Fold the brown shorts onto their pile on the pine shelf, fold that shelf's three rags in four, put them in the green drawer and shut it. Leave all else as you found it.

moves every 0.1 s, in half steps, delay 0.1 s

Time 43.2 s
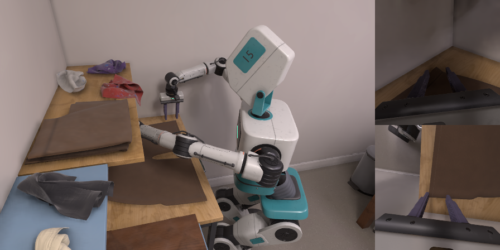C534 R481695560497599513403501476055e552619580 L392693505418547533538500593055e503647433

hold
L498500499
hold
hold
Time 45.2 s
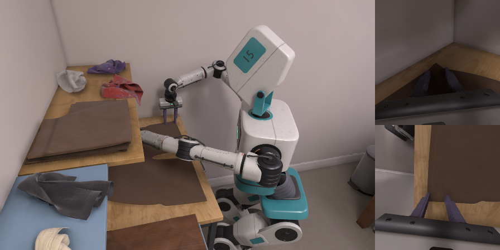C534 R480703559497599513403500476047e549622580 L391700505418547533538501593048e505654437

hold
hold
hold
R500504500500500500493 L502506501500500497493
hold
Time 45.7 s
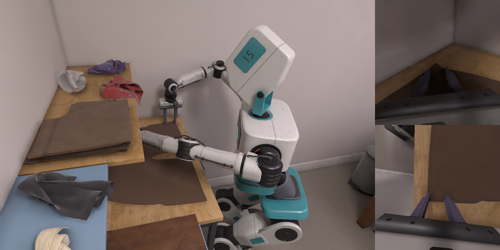C534 R480703559497599513403500476047e549622580 L391700505418546533538500593048e505654437

hold
R500504500500500500504 L502506501500500500504
hold
hold
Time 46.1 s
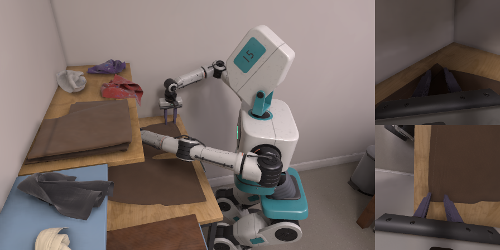C534 R480703559497599514403500476041e549622580 L391700505418546533537501593041e504654437

L502506501500502497497
R500504500500500500493 L502506501500502497492
L502506501501500498500
hold
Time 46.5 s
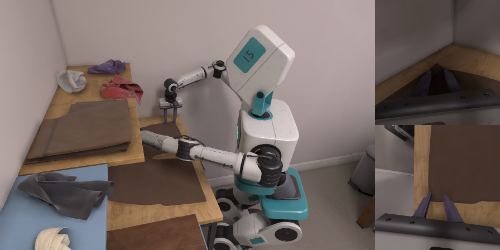C534 R480703559497599514403500476041e549622580 L391700505418547533538500593034e504654437

hold
hold
hold
R502504501500500500493 L503506503500500497493
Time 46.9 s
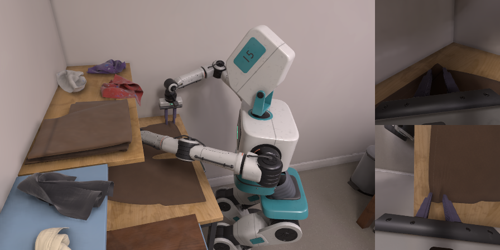C534 R480703559497599514403500476034e549622580 L391700505418546533538500593034e504654437

hold
hold
R499504502
hold
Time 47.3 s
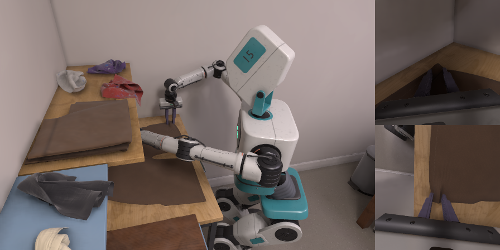C534 R480703559497599514403500476027e549622580 L391700505418547533538500593028e504654437

hold
R502504501500500500493 L500506503500500500492
hold
hold
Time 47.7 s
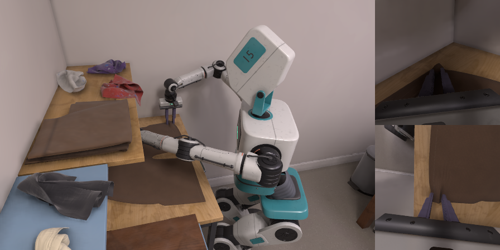C534 R480703559497599513403500476027e549622580 L391700505418546533537500593020e505654437

R499504502500500500504
R499504502500500500493 L502506501500502497493
hold
R502504501500500500492
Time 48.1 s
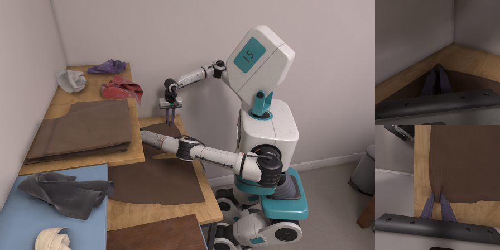C534 R480703559497599513403500476021e549622580 L391700505418547534538500592014e505654437

hold
hold
R502504501500500500495 L503506500500500500495
hold
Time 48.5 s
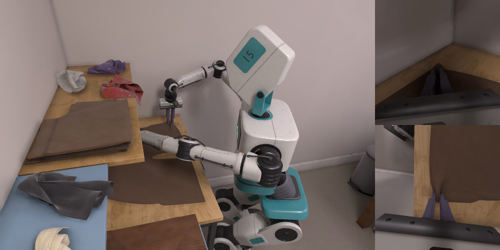C534 R480703559496599513403500476011e550622581 L391700505418547534538500592008e504654437

L502506501500500497497
hold
R502504501501500498497 L502506501500500500505
L502506501500500500500
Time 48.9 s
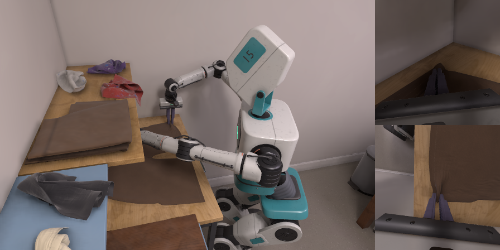C534 R480703559496599513403499476011e550622581 L391700505418547534538500593003e504654437

hold
hold
R500504503500500500495 L502506501500500497495
hold
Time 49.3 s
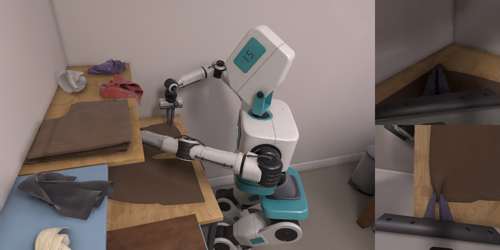C534 R480703559496599514403500476010e550622581 L391700505418546534538500593006e504654437

R502504501500500500495
R500504500501500498495
hold
hold
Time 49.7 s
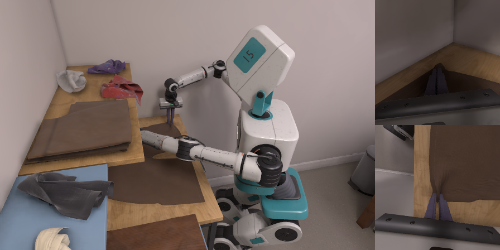C534 R480702559496599514403500476008e549622580 L391700505418547534538500593003e505654437

hold
hold
L502506501500500500500
hold
hold
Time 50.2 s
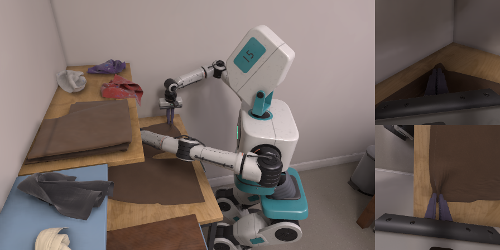C534 R480702559496599514403500476008e549622580 L391700505418546533538500593003e504654437

hold
R498482499498500499500 L503496500500500500500
R494460495497500497500 L504486498502498501500
R492450491 L505480494e488480474
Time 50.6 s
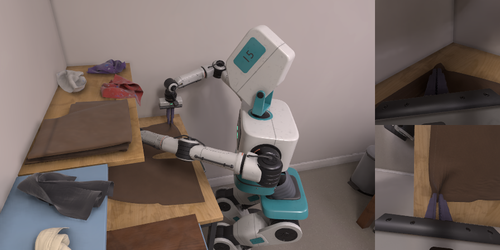C534 R479700559497599513403500476004e549621580 L392700505418546533538500593002e504652435

R493450486497500500500 L505480491500498503500
R492452482497500500500 L506482487502498504500
R494454479497500497490e494478482 L507482485502498504500
R497456473497500497500e493476481 L506482481500498503500
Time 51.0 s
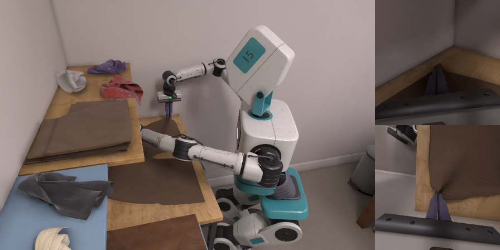C534 R478689555497599511403500476004e548617577 L393695503416544532536500593002e501647429

R497456470497500500500 L507482480500498503500
R498458466497500500500 L510482477503498503500
R498462466 L510484477503498503500
R500476479498500499500 L505492485
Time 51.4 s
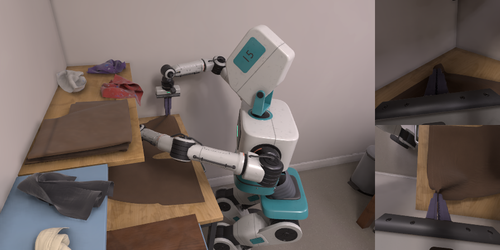C534 R477680549498600509403500476004e547613573 L395691498415541532535500594002e499641421

R501492493
hold
hold
L500500500
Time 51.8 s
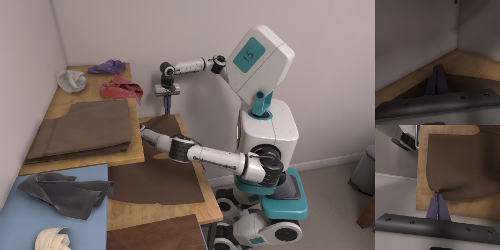C534 R477677547498600508403500476004e547613572 L395691497414541531534500594002e499641421

hold
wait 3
R500484482 L506494487499498502500
R502466462497500500500 L510488474500496503500
R502460452497500500500 L510484464
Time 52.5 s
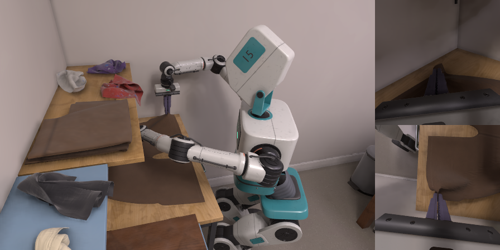C534 R477674543498600507403500476004e546611570 L396689494413540530533500594002e499639417

R504464450 L510486464502498501500
R505466449497500497500 L512488462
R506466444496500499500 L511490460500498503500
R507470443496500499500e494480471 L511490460
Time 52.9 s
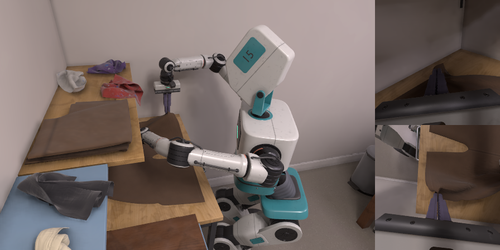C534 R478666531499600505403500476004e544608565 L399687486413539529532500595002e498636407

R508472438 L511492460500496500500
R510474437497500500500 L511492457
R510476437496500499500 L512492455500498500500
R512478434 L512494455500498500500
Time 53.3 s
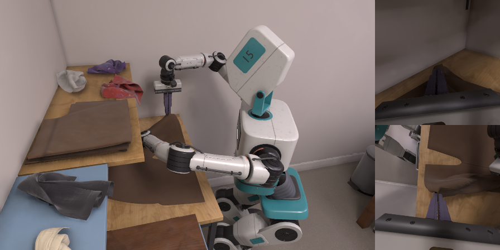C534 R480660518499600503403500476004e542604558 L401685476412538528530500595002e499634398

R512480431496500499500 L511496454
R514484432 L512498452500498500500
R514486432e493484462 L512498452500496500500e510490461
R516488429496500499500e494484461 L511498454e510488464
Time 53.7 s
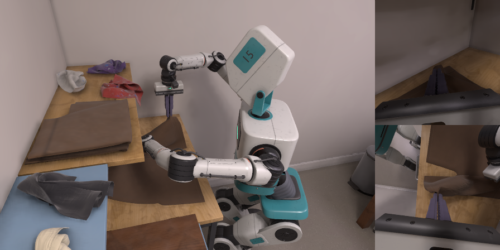C534 R483657502500600501403500476004e540601550 L404684466411538526528500596002e500632388

R515492434 L510500455500498497500
R509496460 L505502473
hold
R500498500
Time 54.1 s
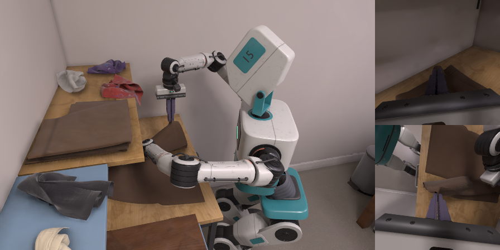C534 R485656493500600500403500476004e539599545 L406684460412539525528500596002e502631383

R500500500
hold
hold
R500500503 L500500503 B500500501
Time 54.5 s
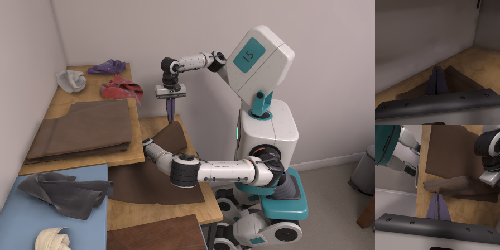C534 R485656493500600499403500476004e539599545 L405684460412539525527500596002e502631383

R502500504 L500500506 B500500503
R500500506 L501500508 B500500506
R502498507500502500500 L499500510500502500500 B500500508
R503498508 L499500513 B500500510
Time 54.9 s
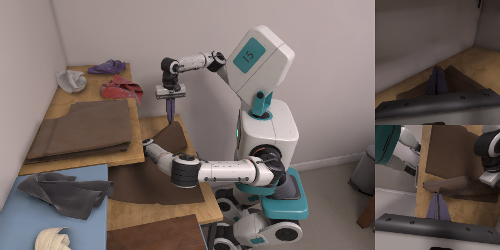C534 R485656492500600499403500475004e538599545 L406684459411539524526500596002e503631382

R504500511500504500500 L500500521500504500500 B500500512
R505500515 L500500527 B500500514
R506500518500504500500 L499500531502504501500 B500500516
R506500521500506500500 L498498536502506501500e494498522 B500500518
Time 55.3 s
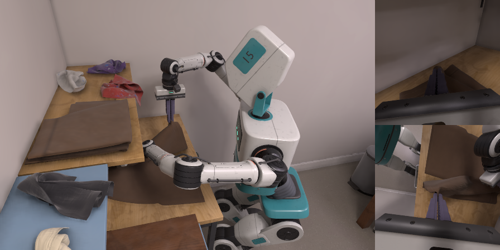C534 R484655491500600499404500473004e536599545 L406684456411539523525500597002e505632382

R506500524501506498500 L500498540500506500500 B500500519
R508500528501506498500 L500498545500506500500 B500500520
R509500529498508499500 L499500550500508500500 B500500521
R508500531498508499500 L499502552500508500500 B500500522
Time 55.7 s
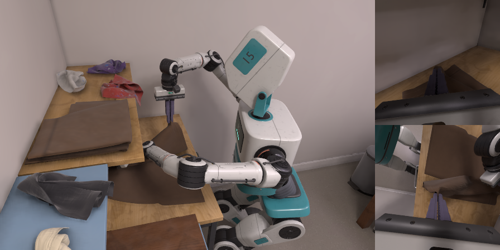C534 R484656490500600499404500473004e532599547 L406684454411539522524500597002e508632382

R509498532500508500500 L498500554500508500500e491502535 B500500523
R508498533500508500500 L498500557500508500500e493500536 B500500523
R510500535500510500500 L500498558499510502500e491500537 B500500523
R510500535501510498500 L498500560500510500500e491502537 B500500523
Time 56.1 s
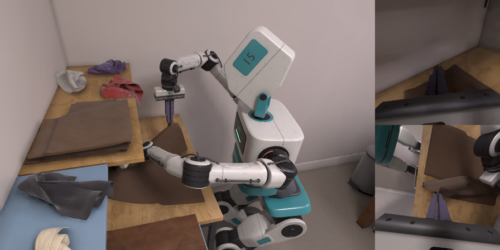C534 R484656489500600499404500472004e529600549 L406684453411539522524500597002e512633384

R510500535501508498500 L498500560500508500500e493506536 B500500523
R510500535500508500500 L498500560500508500500e493508536 B500500523
R510500538500510500500 L498500560500510500500e491502540 B500500522
R510498535500510500500 L498500560502510501500 B500500521
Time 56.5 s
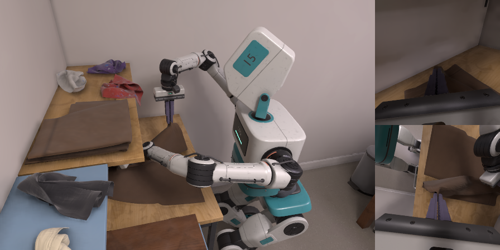C534 R484656489500600499404500472004e526600550 L406684453411539522524500597002e515633387

R508500533500508500500 L498500557500508500500 B500500519
R509500532500508500500 L500500555500508500500 B500500518
R509498532501508498500 L499498552500508500500 B500500517
R508498528501506498500e516498522 L499500547500508500500 B500500515
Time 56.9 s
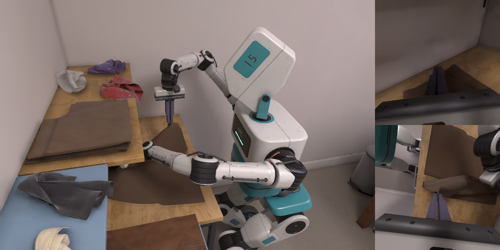C534 R484655490500600499404500473004e524601553 L406684454411539522524500597002e518635389

R507500525500506500500 L499500544500506500500 B500500513
R507500522500506500500 L499500541500506500500e498500530 B500500512
R506500521500506500500 L498500536e499502526 B500500510
R506500518 L499498528502504501500e497500521 B500500507
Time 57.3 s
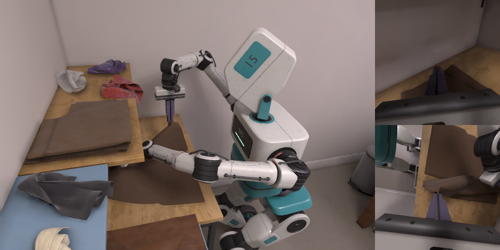C534 R484656491500600499403500474004e523601554 L405684456411539523525500597002e520636393

R504500517500504500500 L500500524500504500500e497500519 B500500505
R502500513 L500500521500504500500
R503500508500502500500 L501500517
R502500507 L501500511
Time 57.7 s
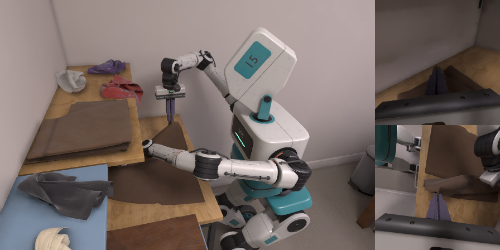C534 R485656493500600499403500475004e524602556 L406684459411539525527500596002e520636395

R500498506500502500500 L499500510499502502500
L499500504
L500500500500500500500
hold
hold
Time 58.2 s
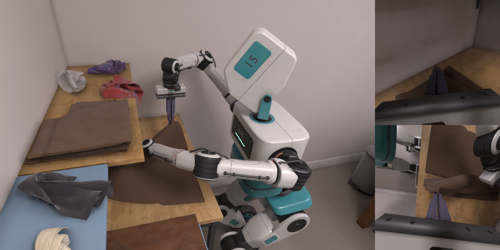C534 R485655493500600499403500476004e524602557 L406684460411539525527500596002e520637396

R504498480498500499500 L503500484507494498500
R509498460 L506502471515488495500
R511498451497500500500 L507502464519486493500
R511498454494500500500 L506502466518486494500
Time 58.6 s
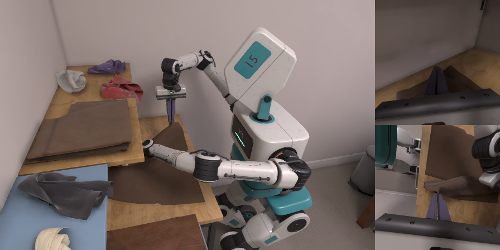C534 R486655488501600499403500476004e522601552 L406684456411539523522492597002e520637391

R512498455 L506504466517484493500
R511498454496500499500 L505506467517484493500
R511498454496500499500e495488472 L506504468518486494500e503500479
R511498457496500499500e497488473 L506504468518486494500
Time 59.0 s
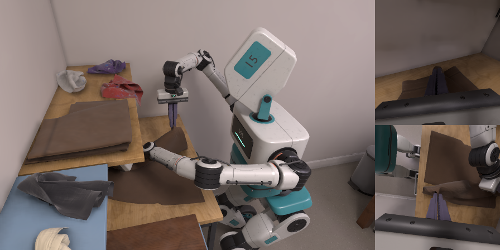C534 R488655478501600496403500476004e521599546 L408685449411541518509478597002e521638386

R511498457496500499500e494492473 L505504470517486493500
R511500457496500499500e494494473 L504506471518486492500
R511502457496500499500 L505508473518486492500
R513504458494500498500 L505508473517484493500
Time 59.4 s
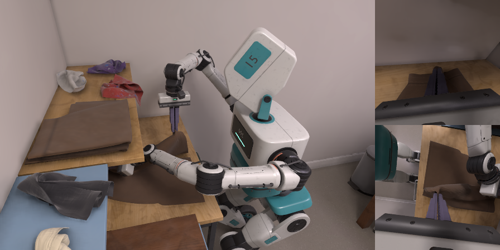C534 R491655468501600493403500476004e519597540 L409686442411544514498465594002e522639381

R513508458 L504508474517484493500
R513510458496500499500 L504510474516484490500
R515514458494500500500 L502512473516486490500
R514518459493500499500 L504514474516486490500
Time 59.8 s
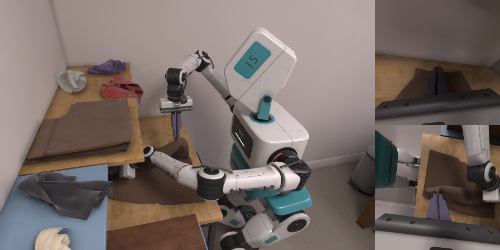C534 R494657459502599490403500476004e517597535 L410688436413548510484454587002e522641379

R514520459 L503516476515484489500
R514520459496500499500e494498476 L500516476514484491500
R516524461494500498500e496498478 L501518477515486492500
R516526461494500498500 L501520477516486490500
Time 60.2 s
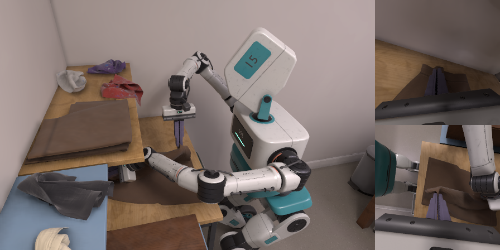C534 R497661450503599486403500476004e516597530 L410692431415553506471446579002e522643377

R516528461496500499500 L500520479516484490500
R515524465496500499500 L499518480514486491500
R510514479496500499500 L501512487508492494500
hold
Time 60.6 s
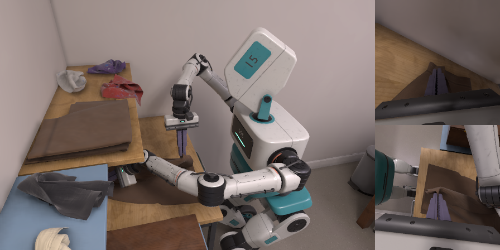C534 R500667442504599484403500476004e514598526 L410696426419559503460440569002e522645377

R500500500
hold
hold
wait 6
R508516491502500501500
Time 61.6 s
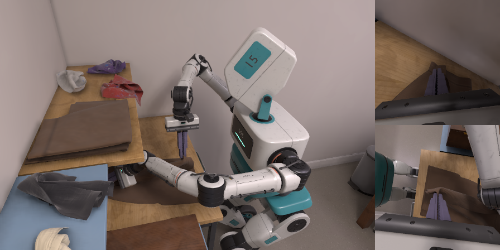C534 R500667442504598483403500476004e514598526 L410696426419559503459440569002e522644377

R514532483 L498500499
R517538480503500500500 L500500497
R517536480 L500500497
R518538479503500500500
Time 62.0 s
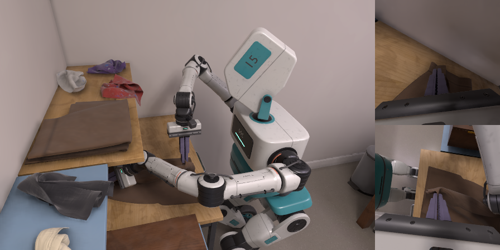C534 R503674438504599485403500476004e513599522 L410696426419559503459440569002e522645377

R517538480 L500500497
R517538480502498501500 L501500496
R519536482
R517538480502500501500e501502469 L500500497
